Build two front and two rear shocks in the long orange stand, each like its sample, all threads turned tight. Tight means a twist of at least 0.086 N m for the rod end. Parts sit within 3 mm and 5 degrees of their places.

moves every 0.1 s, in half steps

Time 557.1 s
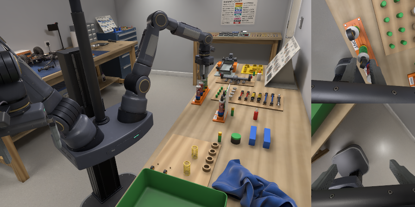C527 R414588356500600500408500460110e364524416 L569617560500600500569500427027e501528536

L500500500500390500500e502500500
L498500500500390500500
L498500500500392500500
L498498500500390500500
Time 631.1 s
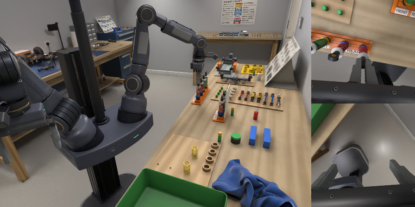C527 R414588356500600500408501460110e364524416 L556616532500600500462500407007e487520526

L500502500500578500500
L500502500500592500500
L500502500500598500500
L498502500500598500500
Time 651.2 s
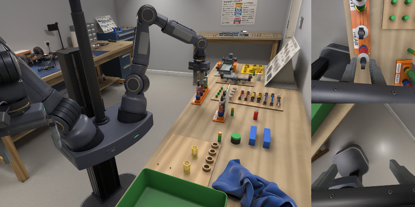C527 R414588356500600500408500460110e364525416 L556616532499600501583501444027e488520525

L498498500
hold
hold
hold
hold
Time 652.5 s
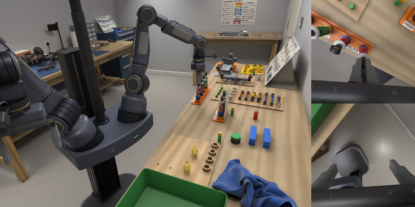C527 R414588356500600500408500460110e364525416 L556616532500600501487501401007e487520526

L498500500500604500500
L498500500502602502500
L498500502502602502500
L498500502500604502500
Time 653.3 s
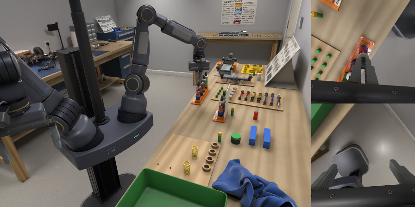C527 R414588356500600500408500460110e364525416 L556616532501600500401501513007e487520526

L500500502500598500500
L500500502500560500500
L500500502502520500500
hold
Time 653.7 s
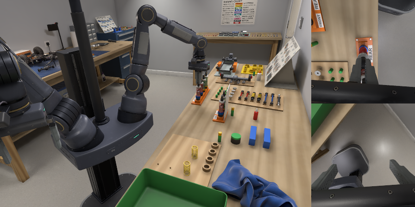C527 R414588356500600500408501460110e364525416 L556616532500600499418500557007e487520526

hold
L498500502500500500520
hold
hold
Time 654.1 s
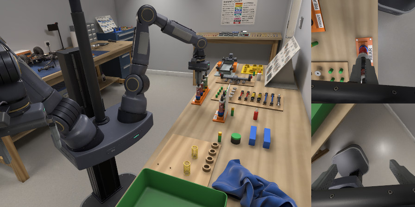C527 R414588356500600500408500460110e364525416 L556616532500600499418501557014e487520526

hold
L500500500
hold
L500498500500476500500
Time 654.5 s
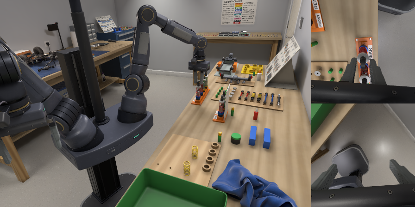C527 R414588356500600500408500460110e364525416 L556616532500600500416500555027e488520525

L500498500500434500500
L498500502500406500500
L498500502502398500500
L500498500500398500500
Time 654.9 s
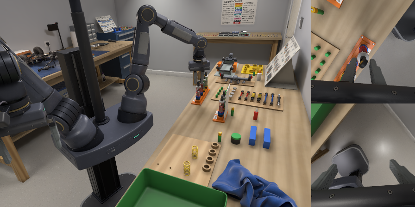C527 R414588356500600500408500460110e364525416 L556616532500600500401500488027e487520525

L500498500500398498500
L498500500500398500500
L498500500500398500500
L500500502500396500500
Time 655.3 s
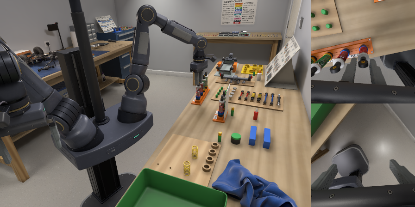C527 R414588356500600500408500460110e364525416 L556616532500600501438501422027e487520526

L498500502500398500500
L498498500500396500500
L498498500500398498500
L500498500500398498500
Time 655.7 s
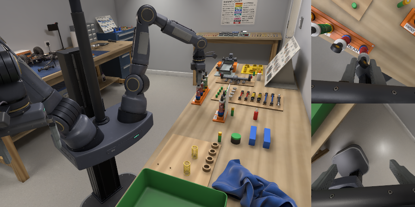C527 R414588356500600500408500460110e364525416 L556616532501600501512501401027e487520526

L498500500500398500500
L498500500500398500500
L500500500500398500500
L500498502500420500500
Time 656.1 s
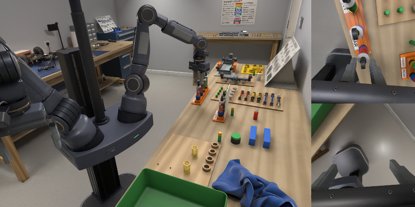C527 R414588356500600500408500460110e364525416 L556616532500600501577501436027e488520525

L498498502500460500500
hold
hold
L500500500500502498473
hold
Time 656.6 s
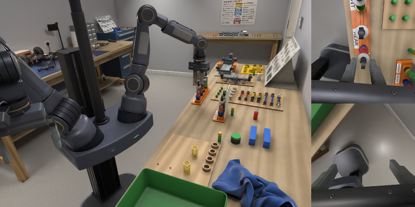C527 R414588356500600500408500460110e364525416 L556616532500600501583501444027e488520525

L498500500500500500500
hold
hold
hold
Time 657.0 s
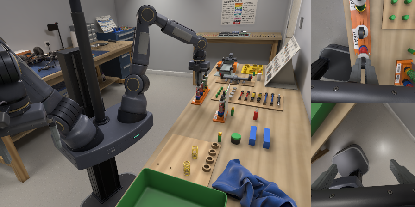C527 R414588356500600500408500460110e364525416 L556617532500600501583501444007e488520525

hold
hold
L500498502500524500500
L500498502500566500500
L500498500500594500500
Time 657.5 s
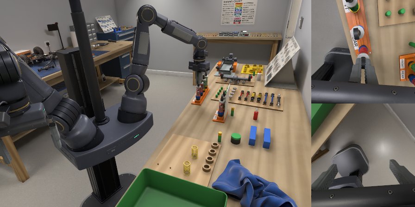C527 R414588356500600500408500460110e364525416 L556617532500600501568501426007e488520525

L498498500500602500500
L498498500500602500500
L498498500500602500500
L498498500500602502500
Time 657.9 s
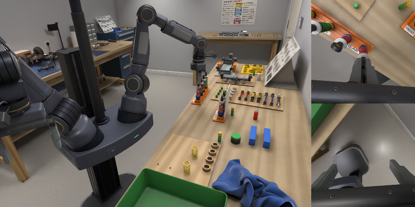C527 R414588356500600500408500460110e364525416 L556616532501600501497501400007e487520526

L498498502500604502500
L498500502500604502500
L498500500502604500500
L498498500502604500500
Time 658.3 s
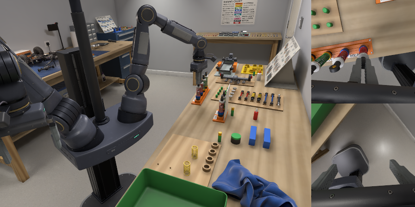C527 R414588356500600500408500460110e364525416 L556617532501600500427501432007e487520526

L498498502500604502500
L498498502500602502500
L498498502502602500500
L498498502502604500500
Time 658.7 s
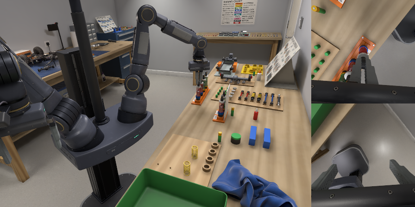C527 R414588356500600500408500460110e364525416 L556616532500600500400501504007e487520526

L498498502502602500500
L500498502502580500500
L500498502500540500500
hold
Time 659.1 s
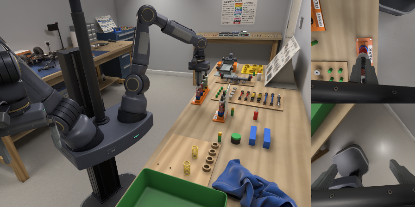C527 R414588356500600500408500460110e364525416 L556616532500600499417500556007e488520525

hold
hold
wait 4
L500498502502500500520
hold
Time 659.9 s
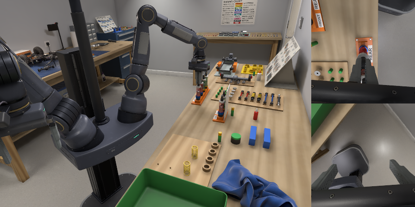C527 R414588356500600500408500460110e364525416 L556616532500600499417500556007e488520525

hold
hold
hold
hold
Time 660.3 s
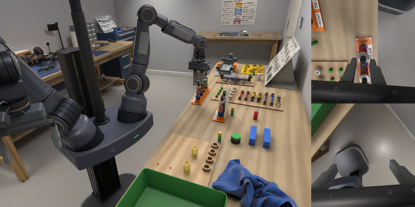C527 R414588356500600500408500460110e364524416 L556616532500600500417500556027e488520525

L498500500
hold
L498500500500476500500
L498498500500434498500
L500498502500406498500
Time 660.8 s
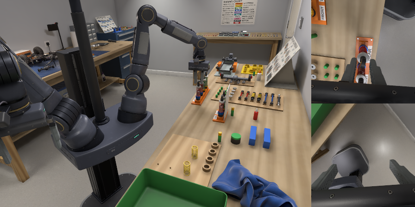C527 R414588356500600500408500460110e364525416 L556616532500600500406500535027e487520526

L500500502500400500500
L500500500500398500500
L498498500500398498500
L498498500500396498500
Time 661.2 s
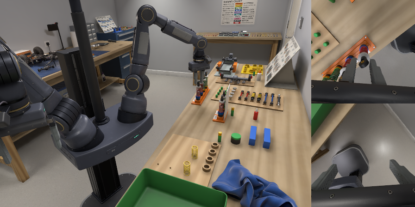C527 R414588356500600500408500460110e364525416 L556616532501600501409501460027e487520526

L498500502500398500500
L498500502498396500500
L500498500498394498500
L500498500500396498500
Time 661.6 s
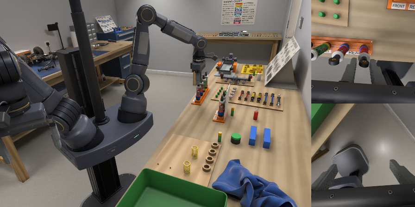C527 R414588356500600500408500460110e364525416 L556616532501600501464501407027e487520526

L498500500500396500500
L498500500500396500500
L498500502500396500500
L498498502500398500500
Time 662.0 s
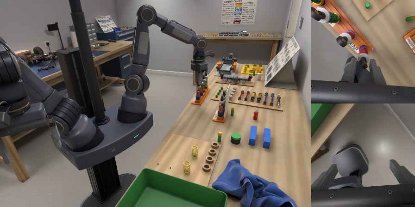C527 R414588356500600500408500460110e364525416 L556616532500600502540501409027e487520525

L500498500500398498500
L500500500500418498500
L498500502500462500500
hold
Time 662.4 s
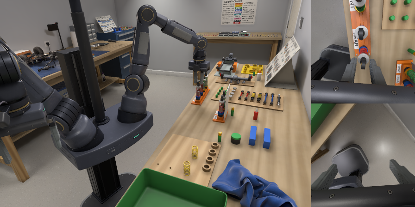C527 R414588356500600500408500460110e364525416 L556616532500600502583501444027e488520525

hold
L500498500498500500473
hold
L498500500
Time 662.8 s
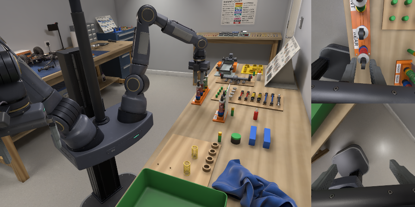C527 R414588356500600500408500460110e364525416 L556616532500600501583501444023e488520525

L498500500
hold
hold
L498498500500524500500
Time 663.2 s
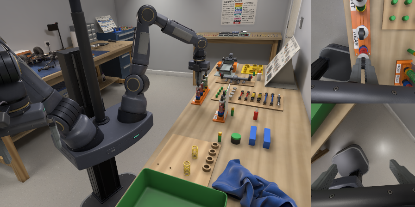C527 R414588356500600500408500460110e364525416 L556616532500600501583501444007e488520525

L498498500500566500500
L500498500500594500500
L500498502500600500500
L498498502500602500500
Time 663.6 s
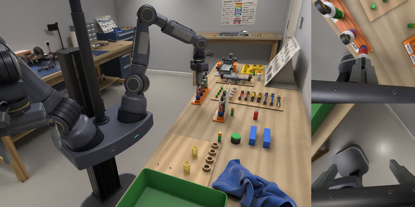C527 R414588356500600500408500460110e364525416 L556616532501600501535501406007e487520525

L498500502502602500500
L498500500502604502500
L498498502502604502500
L498498502502604502500
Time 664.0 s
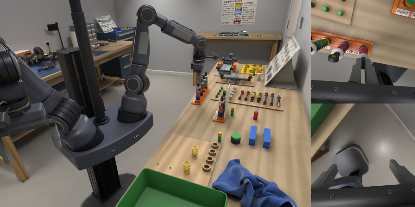C527 R414588356500600500408500460110e364525416 L556616532501600500458501409007e487520526

L498498502502602500500
L498498502502604500500
L498498502502602502500
L498498502502602502500
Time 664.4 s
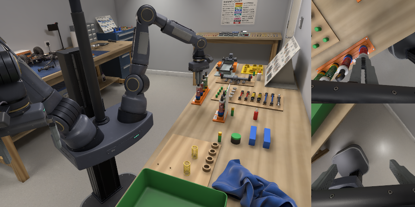C527 R414588356500600500408500460110e364525416 L556616532501600499406501465007e487520526

L498500504502602500500
L498500504502602500500
L500498502502604500500
L500498502502580500500
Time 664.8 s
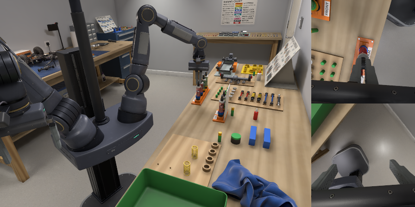C527 R414588356500600500408501460110e364525416 L556616532500600499409500541007e488520525

L500498502502538498500
hold
hold
L500500502502500500520
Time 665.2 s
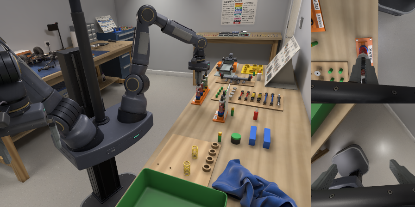C527 R414588356500600500408501460110e364525416 L556616532500600499417501556007e487520525

hold
hold
L500498502502500498500
hold
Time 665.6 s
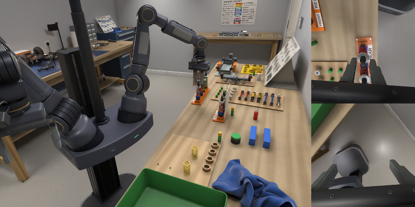C527 R414588356500600500408500460110e364525416 L556616532500600500417500556027e488520525

hold
L498500500500492500500
L498500500500456500500
L498500502500418500500
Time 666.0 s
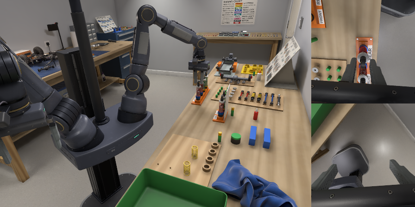C527 R414588356500600500408500460110e364525416 L556616532500600500410500544027e487520526

L500498502500400498500
L500498500500396498500
L498500500500398500500
L498500502500398500500
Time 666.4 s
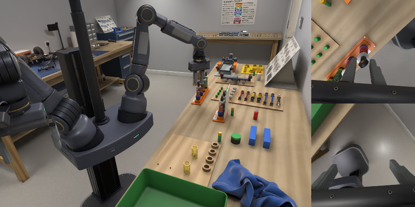C527 R414588356500600500408500460110e364525416 L556616532501600501405501469027e487520526

L500498502500398498500
L500498500500396498500
L498500500498396498500
L498500500498396498500
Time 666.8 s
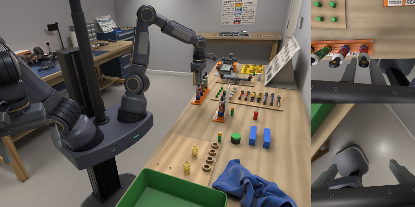C527 R414588356500600500408500460110e364525416 L556616532501600501455502411027e487520526

L498498500500396500500
L498498502500396500500
L500500502500398498500
L500500502500396498500
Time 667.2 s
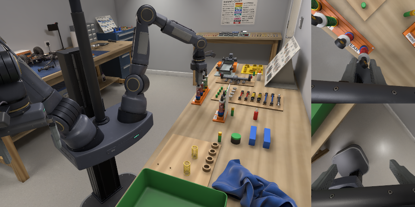C527 R414588356500600500408500460110e364525416 L556616532501600502532502405027e487520526

L498500500498398500500
L498498500498404500500
L498498500500440500500
hold
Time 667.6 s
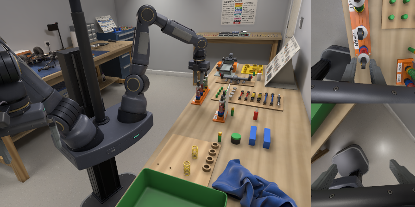C527 R414588356500600500408500460110e364525416 L556616532500600502582501443027e487520525

L500500500
L500500500500500500473
hold
hold
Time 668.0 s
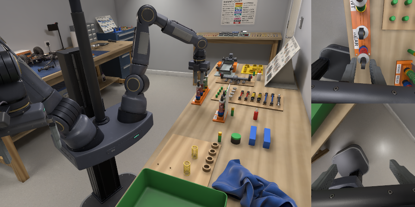C527 R414588356500600500408500460110e364525416 L556616532500600502583501444027e488520525

hold
hold
hold
hold
hold
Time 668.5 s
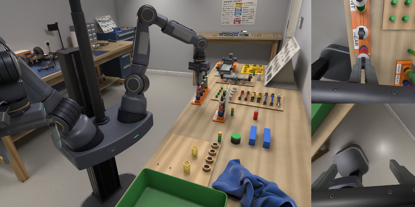C527 R414588356500600500408500460110e364525416 L556616532500600502583501444007e488520525

L498498502500508500500
L498498502500544500500
L498500500500582500500
L498500500500598500500
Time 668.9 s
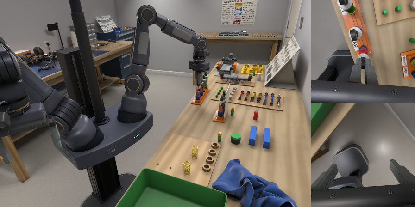C527 R414588356500600500408500460110e364525416 L556616532501600502560501420007e487520525

L498498502500602502500
L498500502502602502500
L498500500502602502500
L498500502502604502500
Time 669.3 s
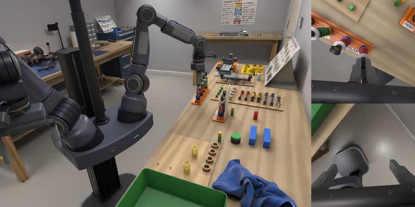C527 R414588356500600500408500460110e364525416 L556616532502600501486501401007e487520526

L498500502502602502500
L498500502502604502500
L498500502502602502500
L498500504502604502500
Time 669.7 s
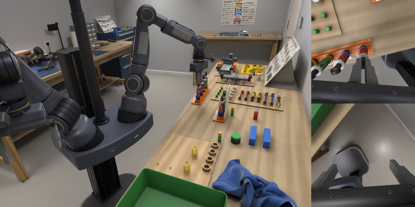C527 R414588356500600500408500460110e364525416 L556616532502600500421501439007e487520526

L498500504502606502500
L498500504504604500500
L498500504504604500500
L500500504502604500500
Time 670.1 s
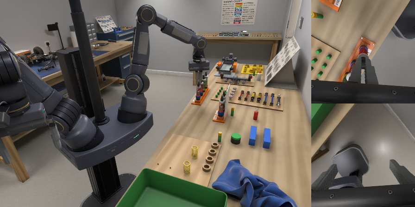C527 R414588356500600500408501460110e364525416 L556616532501600499401501513007e487520526

L500500504502596500500
L500500504504560500500
L500500504504520500500
hold
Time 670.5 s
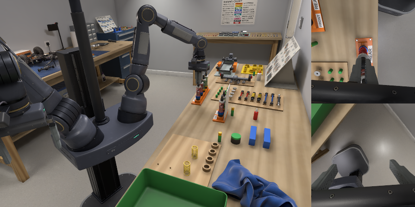C527 R414588356500600500408501460110e364525416 L556616532500600499417500556007e488520525

hold
L500500504502500498520
hold
hold
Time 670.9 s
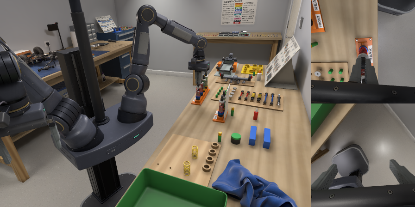C527 R414588356500600500408501460110e364525416 L555616532500600499418501557008e487520525

L502500502502498500500
hold
L500498500
L498498502500492500500
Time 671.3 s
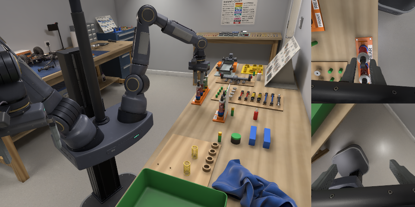C527 R414588356500600500408500460110e364525416 L556617532500600500417500556027e488520525

L498498502500456498500
L500500500500418498500
L500500500500400500500
L500500500500396500500
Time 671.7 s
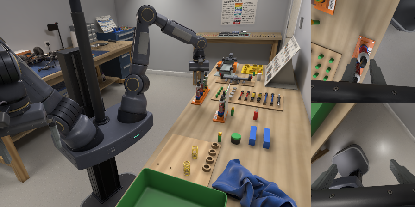C527 R414588356500600500408500460110e364525416 L556617532501600500400501509027e487520525

L498498500500394498500
L498498500500398498500
L500498502498398500500
L500500502498396500500
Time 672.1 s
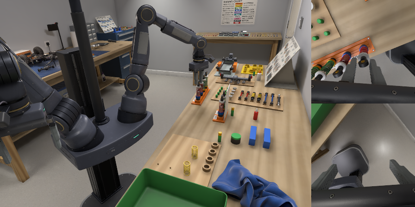C527 R414588356500600500408500460110e364525416 L556616532501600500424501435027e487520526

L498500500500396498500
L498500500500398498500
L498498500500396500500
L500498502498396500500
